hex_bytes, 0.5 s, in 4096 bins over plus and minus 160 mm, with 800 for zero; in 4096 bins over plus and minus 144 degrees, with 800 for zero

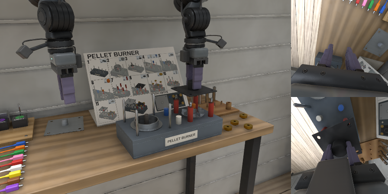R 159 200 743, 0 100 0, -24 0 97, 39. L -219 185 586, 0 100 0, -51 0 86, 36. Base. Camera 373, -1 31 95, 100 3 0

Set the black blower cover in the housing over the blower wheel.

8007F4886800800800AF68008008008008008009DC800800800
